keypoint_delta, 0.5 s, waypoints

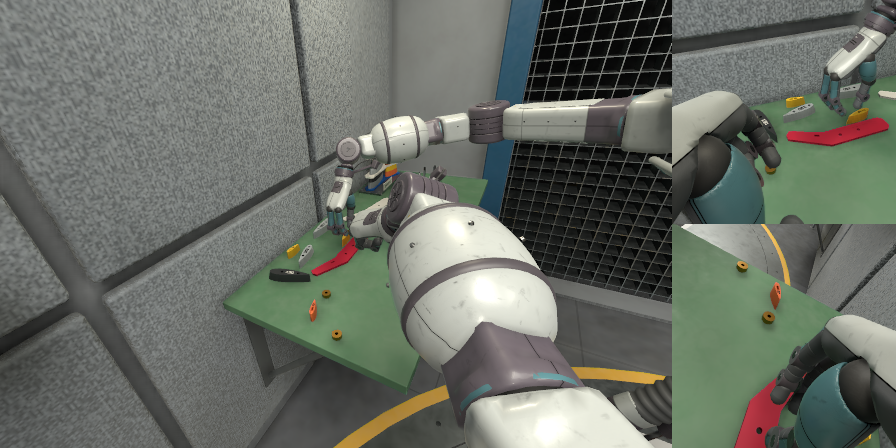R -8 509 884, 12 99 5, -59 11 -80, 23, tips 22 37 152, 33 80 154, 9 80 154. L 75 396 576, 23 89 38, 86 0 -51, 35, tips 23 -20 140, 24 -96 141, 8 -55 92. Base. Camera 1422, -4 49 87, 100 8 0

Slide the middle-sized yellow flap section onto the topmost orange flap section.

R501513504466496535519500510t500497501i501502501m500502501 L500500500501501500501501500t500500500m500500500 B500500500
